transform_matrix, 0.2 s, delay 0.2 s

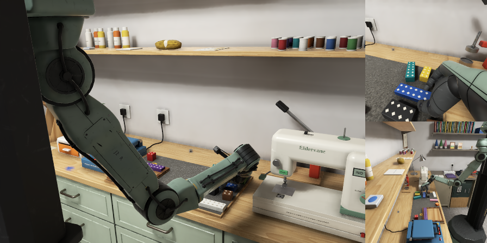R 669 -222 38, 15 48 -87, 96 -27 1, 15, tips 20 31 149, 21 78 150, 8 53 84, -13 49 74. Base. Camera -400 -419 632, 90 31 -29, 31 -95 -4
matrix: 0.224 0.964 0.146 0.669 0.836 -0.267 0.480 -0.222 0.502 0.014 -0.865 0.038; gripper: 0.015; thumb: 0.020 0.031 0.149; index: 0.021 0.078 0.150; middle: 0.008 0.053 0.084; ring: -0.013 0.049 0.074
base: 0.000 0.000 0.000

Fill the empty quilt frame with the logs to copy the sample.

matrix: 0.369 0.904 0.217 0.668 0.785 -0.428 0.449 -0.170 0.498 0.005 -0.867 0.071; gripper: 0.001; thumb: 0.021 0.042 0.146; index: 0.022 0.066 0.147; middle: 0.008 0.053 0.077; ring: -0.013 0.050 0.069
